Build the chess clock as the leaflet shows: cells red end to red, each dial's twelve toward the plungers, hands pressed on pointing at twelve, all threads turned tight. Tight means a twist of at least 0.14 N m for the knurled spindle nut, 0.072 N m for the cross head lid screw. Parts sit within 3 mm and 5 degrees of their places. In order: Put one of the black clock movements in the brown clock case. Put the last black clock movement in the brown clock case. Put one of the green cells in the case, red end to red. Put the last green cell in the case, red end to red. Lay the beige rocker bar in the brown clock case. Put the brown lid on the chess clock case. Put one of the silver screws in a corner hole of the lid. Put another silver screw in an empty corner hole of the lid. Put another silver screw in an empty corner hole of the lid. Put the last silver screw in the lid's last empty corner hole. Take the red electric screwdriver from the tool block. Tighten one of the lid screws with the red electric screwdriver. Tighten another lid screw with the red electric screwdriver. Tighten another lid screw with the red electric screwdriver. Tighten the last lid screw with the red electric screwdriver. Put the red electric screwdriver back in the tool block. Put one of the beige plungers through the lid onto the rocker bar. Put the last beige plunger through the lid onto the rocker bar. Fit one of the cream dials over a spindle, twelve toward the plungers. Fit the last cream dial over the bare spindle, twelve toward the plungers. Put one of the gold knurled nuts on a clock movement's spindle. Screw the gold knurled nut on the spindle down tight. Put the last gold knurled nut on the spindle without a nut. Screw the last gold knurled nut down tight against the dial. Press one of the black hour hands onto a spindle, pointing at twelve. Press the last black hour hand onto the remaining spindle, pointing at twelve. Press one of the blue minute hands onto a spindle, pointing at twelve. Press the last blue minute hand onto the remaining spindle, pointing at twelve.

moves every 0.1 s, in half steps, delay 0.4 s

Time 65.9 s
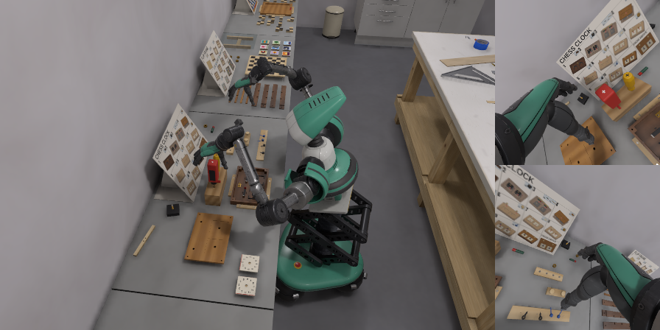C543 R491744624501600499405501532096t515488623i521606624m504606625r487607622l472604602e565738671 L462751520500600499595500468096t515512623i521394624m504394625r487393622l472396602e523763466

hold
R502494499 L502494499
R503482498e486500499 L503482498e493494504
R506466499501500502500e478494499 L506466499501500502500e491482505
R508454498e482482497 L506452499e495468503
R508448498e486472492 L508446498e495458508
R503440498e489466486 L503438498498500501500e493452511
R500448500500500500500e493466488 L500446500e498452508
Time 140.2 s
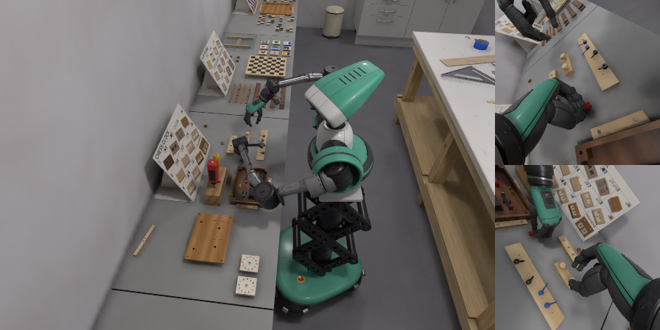C543 R506789642499600500407500463024t515527624i524566626m506566625r490540566l479539560e608738679 L494814600499600500499500400009t515467624i524443626m506442625r491460561l479460555e519773494

L507496461499422498500
L506498468499420498500r500499499l500499499
L505498469500420500500
L503500467498420501500
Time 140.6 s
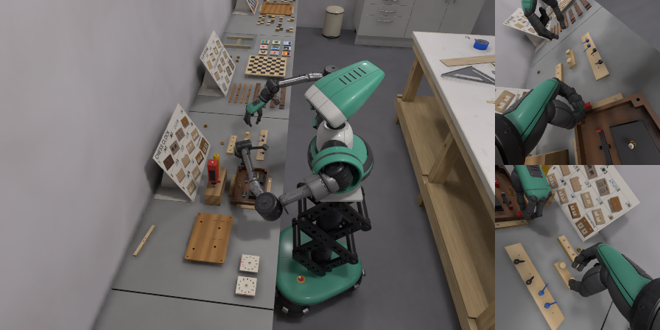C543 R506789642499600500407500463024t515527624i524566626m506566625r490540566l479539560e608738679 L496808583499600500520500402009t515467624i524443626m506442625r490460558l479460553e523773477

L503500467498420501500r500498499
L505502469498422501500
L505504469498428501500
L505506474498440501500e502512522
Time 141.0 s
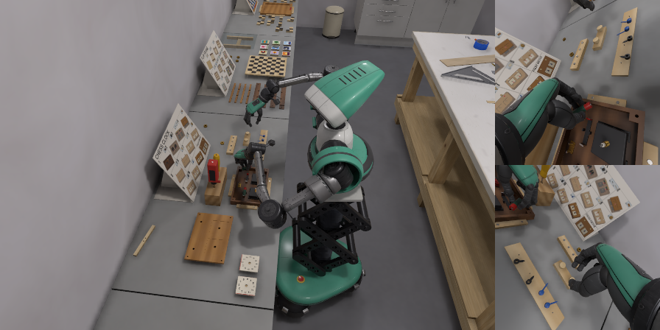C543 R506789642499600500407500463024t515527624i524566626m506566625r490540566l479539560e608738679 L497808576500600501570500428009t515467624i524443626m506442625r490459557l478458552e525777474

L504506476498456501500e500506516
L502506485499474498500
hold
hold
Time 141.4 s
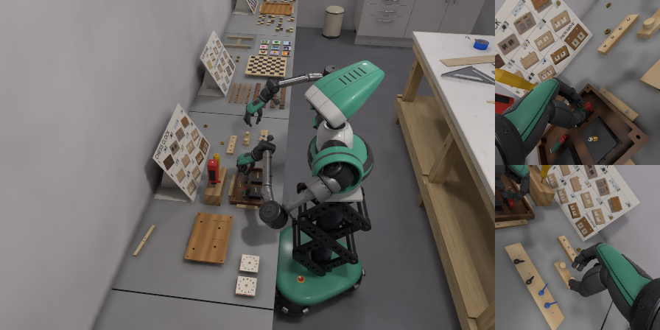C543 R506789642499600500407500463024t515527624i524566626m506566625r490540566l479539560e608738679 L498808569500600501596500474009t515467624i524443626m506442625r490457556l478458551e527780478

L500500500498500501500
hold
hold
hold
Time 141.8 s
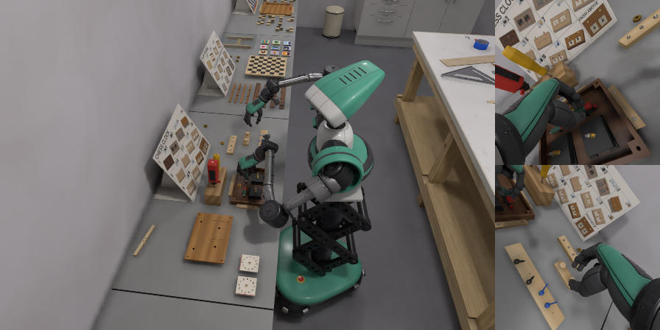C543 R506789642499600500407500463024t515527624i524566626m506566625r490540566l479539560e608737679 L498809566500600501599500489009t515467624i524443626m506442625r490457556l478458551e527781480

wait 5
L502500499506498499500
L502502499511496498500
L501504497513494499500
L501506497512496500500
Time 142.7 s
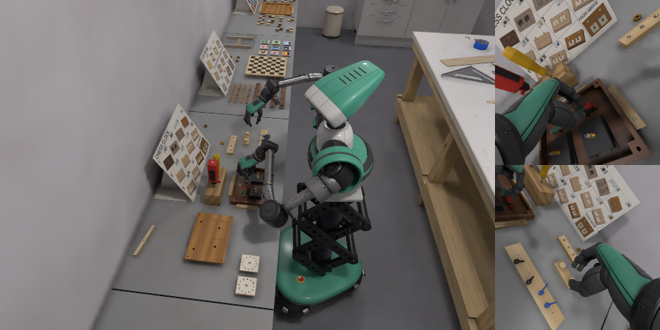C543 R506789642499600500407500463024t515527624i524566626m506566625r490540566l479539560e608737679 L498809566500600500599500489009t515467624i524443626m506442625r490457556l478458551e527781480

L502508499
L500510500
L499508498
L500504496502498499500
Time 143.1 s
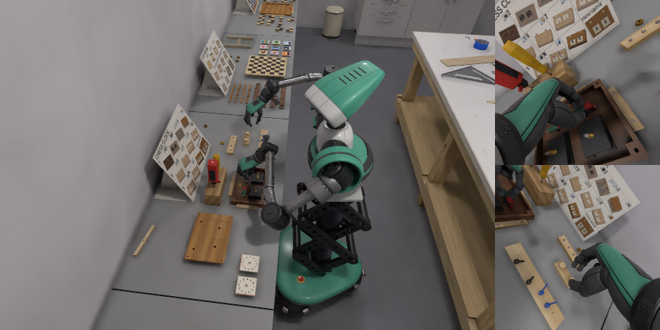C543 R506789642499600500407500463024t515527624i524566626m506566625r490540566l479539560e608737679 L499810566501600508600500492009t515467624i524443626m506442625r490457556l478458551e529783477

L500502493
L501502494500500500500
L501502497494502501500
L500504500489500502500
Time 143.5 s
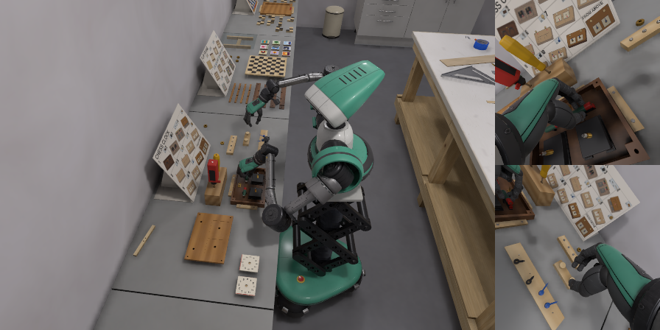C543 R506789642499600500407500463024t515527624i524566626m506566625r490540566l479539560e608737679 L498812566501600510600500493009t515467624i524443626m506442625r490457556l478458551e530784476

L499506503488500500500
L499508503488500500500
L499504503
L501502502
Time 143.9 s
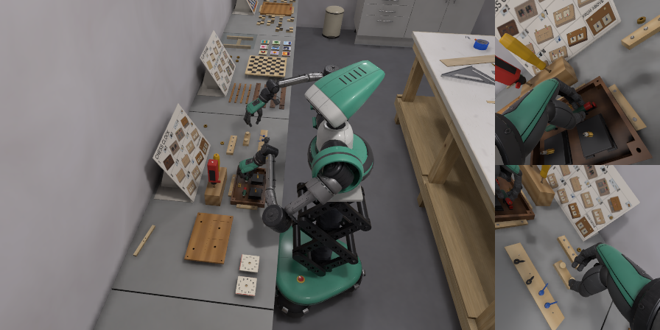C543 R506789642499600500407500463024t515527624i524566626m506566625r490540566l479539560e608737679 L499813566500600505600500493009t515467624i524443626m506442625r490457556l478458551e529783477

hold
hold
Lt501493498i499504498m500503499
L500500500500502500500t500501500i500501500m500501500
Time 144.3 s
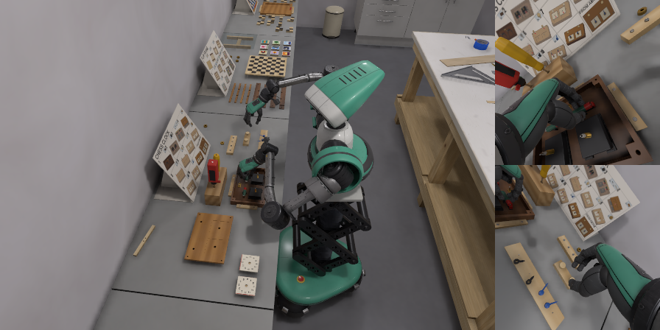C543 R506789642499600500407500463024t515527624i524566626m506566625r490540566l479539560e608737679 L498814566500600501600500493009t515467624i524443626m506442625r490457556l478458551e528783479

L500496500i500499500m500499500
L500490500t500502500i500499500m500498500
L503488501t500502500i500498500m500498500
L503490501500502500500t500503500i500497500m500497500
L503494501t500502500i500494500m500496500r500502503l500501503
Li500496499r500502506
Lt500499500r500502506l501503504
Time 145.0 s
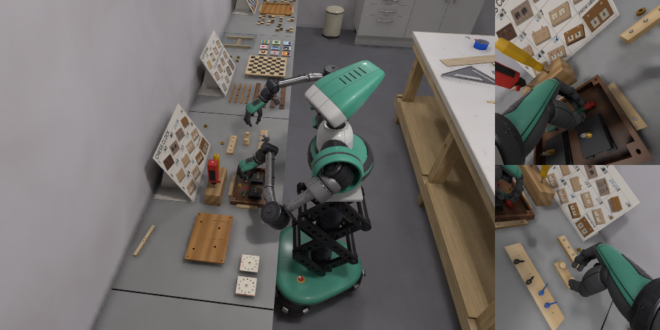C543 R506789642499600500407500463024t515527624i524566626m506566625r490540566l479539560e608737679 L499812566500600501600500492014t515469625i524441626m506440625r490457556l478458551e528783479

Lr500500502l501502503
Lt500496500i500503500m500503500r500500505l501501505
L503496501500502500500t500494500i500504500m500505500
L504492502500504500500t500494500i500505500m500505500
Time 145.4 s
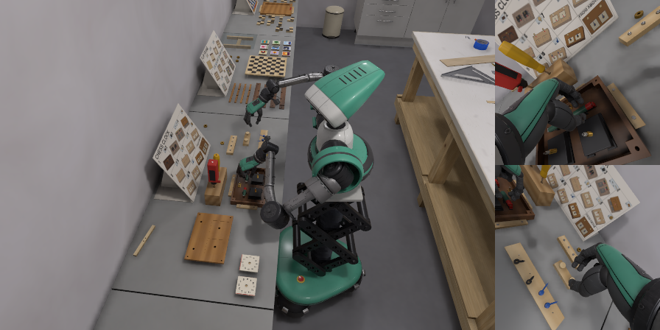C543 R506789642499600500407500463024t515527624i524566626m506566625r490540566l479539560e608737679 L499811566500600501600500491019t515471625i524436625m506436625r490459560l478460554e528783479

L504492502t500495500i500505500m500505500
Lt500495500i500505500m500505500
L503500501t500495500i500505500m500505500
L500504500t500495500i500505500m500506500
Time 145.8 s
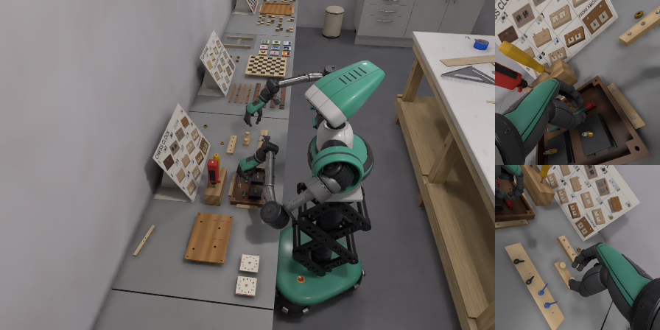C543 R506789642499600500407500463024t515527624i524566626m506566625r490540566l479539560e608737679 L499811566500600501600500490012t515466625i524439625m506440625r490460566l479461559e528782479

L502508499i500504500m500501500
L503512501t500494498i499503499m500504498r500500499l500500499
L503516501t501490496i499504498m499506497r500500497l500500498
L503518501t501491497l500500497
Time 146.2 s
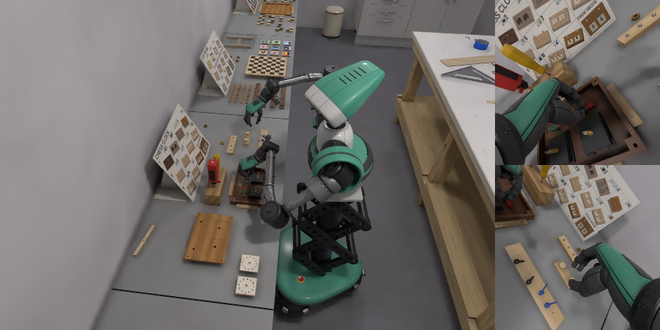C543 R506789642499600500407500463024t515527624i524566626m506566625r490540566l479539560e608737679 L499810567500600501599500489000t515459625i524446626m507446626r490460566l479461560e528782480

L504522500t501495499i499502499m500504499r500500497
L506520499t501495498i499503499r500500497l500499498
L500500500500500500500m500505499l500499498
Lr500499498
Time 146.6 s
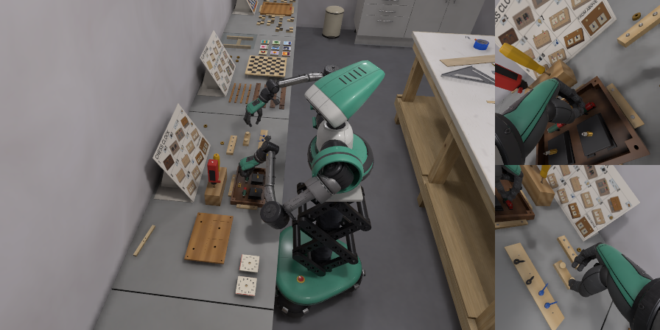C543 R506789642499600500407500463024t515527624i524566626m506566625r490540566l479539560e608737679 L499812567499600501599501490000t515455624i524448625m506447625r490460564l479461558e528783479

Lm499505498
hold
hold
hold
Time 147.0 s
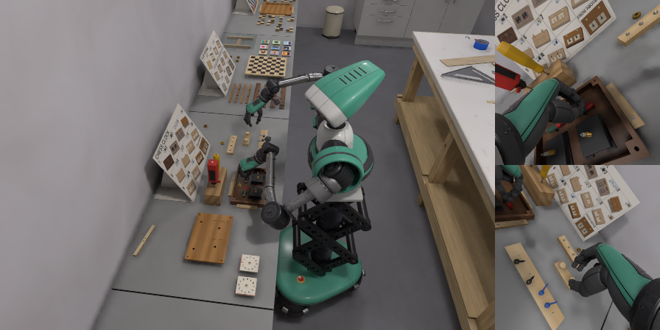C543 R506789642499600500407500463024t515527624i524566626m506566625r490540566l479539560e608737679 L499812567499600501599501490000t515456624i524447625m507447626r490460561l479460555e528783479

L502496499
L502476499t500497499i500501499m500502499l500499499
L499454494
L486450457t500502500i500498500m500498500r499500501l501500501
L469462416t500510501i501492501m500492500r500500502l501502503
L460476384500498500500t500515501i501488501m500488501r500500502l500500503e531470394
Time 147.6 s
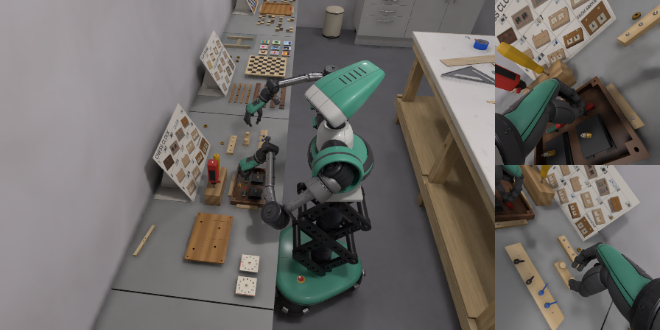C543 R506789642499600500407500463024t515527624i524566626m506566625r490540566l479539560e608737679 L499811567499600501599501490000t515456624i524448625m506448625r490459560l478460555e528783480

L457486372500496500500i500490500m500489500r500500502l500500503e543466387
L455492368500496500500m500494500r500500502l500500502e556462388
L455496368499496498500t500503500r500500502
L453494369500494500500r500500502l500501501
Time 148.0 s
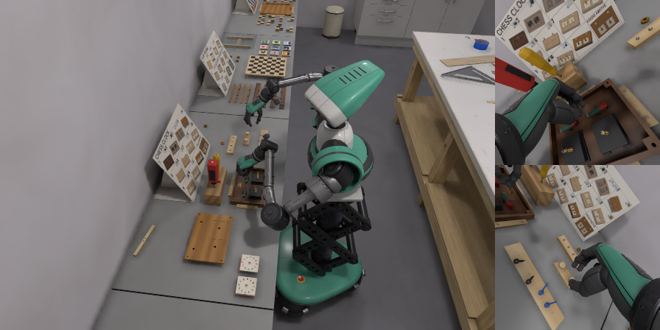C543 R506789642499600500407500463024t515527624i524566626m506566625r490540566l479539560e608737679 L493803552499600501600501490010t515465624i525440626m506440625r490459562l479461557e530778467

L453496369500494500500
L452498368500494500500r500501501
L452500368500494500500r500501501
L452500368500494500500
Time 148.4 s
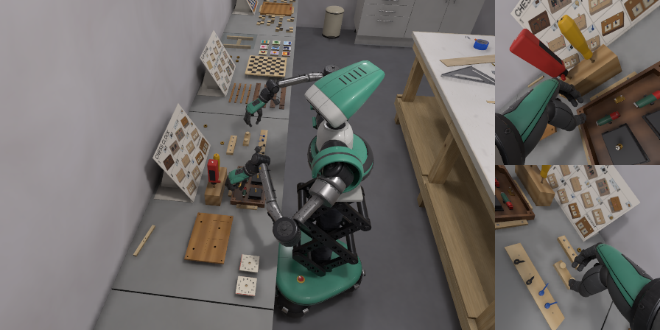C543 R506789642499600500407500463024t515527624i524566626m506566625r490540566l479539560e608737679 L485802528500600501600500493022t515472625i524435625m506434625r490459564l479461559e543770445

L453500369500492500500
L453500369
L453502369500494500500
L454502367498494501500
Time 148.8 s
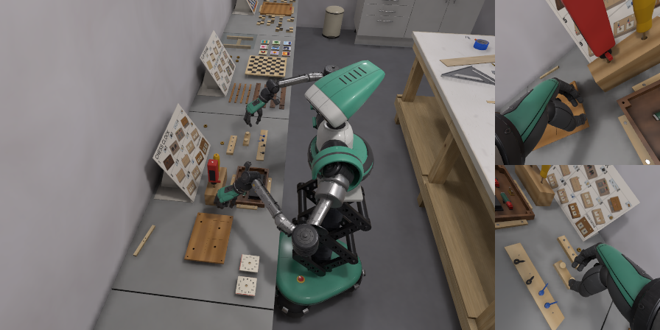C543 R506789642499600500407500463024t515527624i524566626m506566625r490540566l479539560e608737679 L473802497500600501600500497022t515472625i524435625m506434625r490460566l478461559e556760433

L454504367498494501500e514480492
L453502369500494500500e501488497
L451502370501494502500
L451506370499494503500
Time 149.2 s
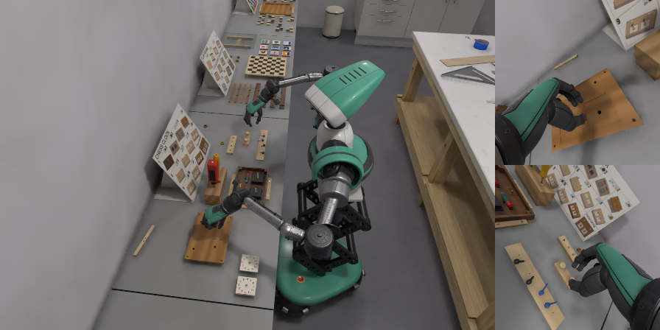C543 R506789642499600500407500463024t515527624i524566626m506566625r490540566l479539560e608737679 L463802470500600500600500502023t515472625i524435625m506434625r490460566l478461559e563754429

L453506369
L455508377
L461508390
L470508420
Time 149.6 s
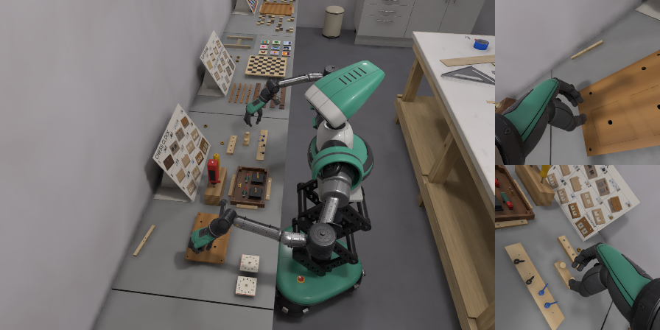C543 R506789642499600500407500463024t515527624i524566626m506566625r490540566l479539560e608738679 L454803446500600501600500505023t515472625i524435625m506434625r490460566l478461559e561754429

L479506447
L489504474
hold
hold
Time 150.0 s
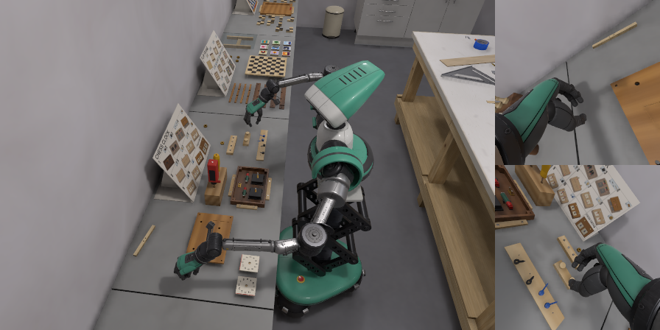C543 R506789642499600500407500463024t515527624i524566626m506566625r490540566l479539560e608738679 L446805421500600501600500506023t515472625i524435625m506434625r490460566l478461559e552758434

hold
B500500499
B501502491
B504505476
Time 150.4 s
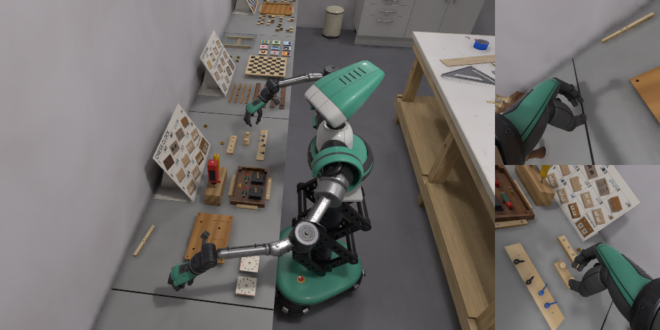C543 R506789642499600500407500463024t515527624i524566626m506566625r490540566l479539560e608738679 L443806417500600500600500506023t515472625i524435625m506434625r490460566l478461559e550758436

B507509458
B508512444
B510513435
B511514431
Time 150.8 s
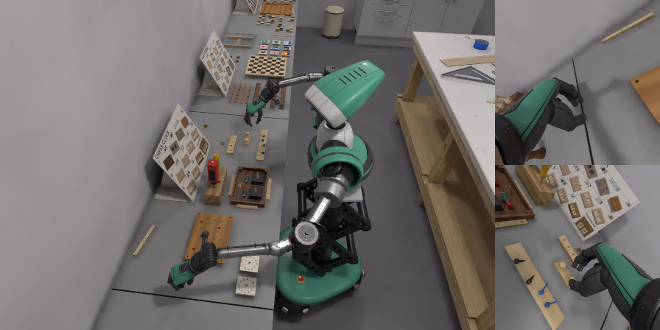C543 R507789643499600500407500464024t515527624i524566626m506566625r490540566l479539560e611738678 L441806419500600500600500505023t515472625i524435625m506434625r490460566l478461559e545758436

B511514431
L501500502 B509513437
L502500499 B507510448
B505507464
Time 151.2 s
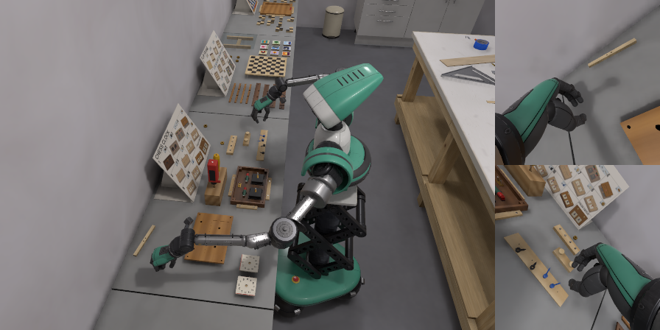C543 R521789654499600501402500483024t515527624i524566626m506566625r490540566l479539560e628738669 L414806446500600500599500486023t515472625i524435625m506434625r490460566l478461559e521758443

B503504482
hold
hold
hold
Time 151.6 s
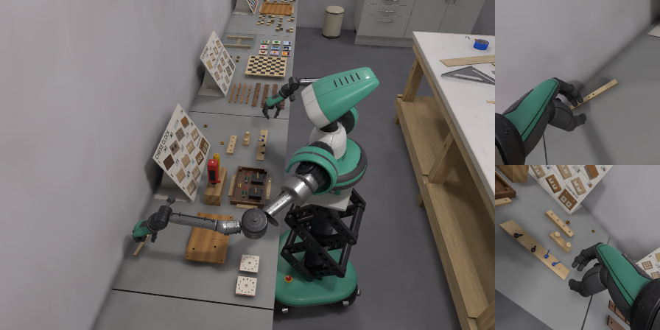C543 R533789660500600501400500497024t515527624i524566626m506566625r490540566l479539560e642738659 L397806469500600500596500472023t515472625i524435625m506434625r490460566l478461559e502758452

hold
hold
hold
hold
